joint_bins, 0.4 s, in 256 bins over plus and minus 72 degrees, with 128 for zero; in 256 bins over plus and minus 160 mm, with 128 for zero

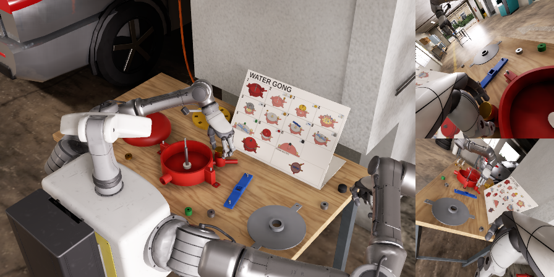R joints 47 79 -33 99 112 -73 -39, 613 -401 175, 0 1 -100, 39 92 0, 24, tips 15 23 122, 17 78 124, 7 47 80, -11 44 72. L joints 54 47 -41 91 97 -80 -49, 654 183 63, 0 2 -100, 8 100 2, 44, tips 14 -20 134, 26 -80 136, 7 -80 135, -11 -45 66. Torso joints 675. Base. Camera -431 -789 1273, 57 54 -62, 67 -74 -3

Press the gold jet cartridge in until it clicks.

128 128 128 128 128 128 128 59 128 128 128 128 128 128 128 128 128 128 128 128 129 128 128 128 128 128 128 109 128 128 128 128 128 128 128 128 128 128 129 130 128 128 128 128
